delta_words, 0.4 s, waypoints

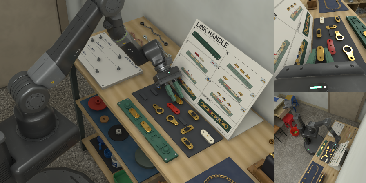R 173 1096 1107, 44 58 -69, -84 0 -54, 27. Base. Camera 1972, 0 69 72, 100 0 0

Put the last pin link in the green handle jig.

R left 5 up 11 near 13 tipaway 0 close 27 B500500500
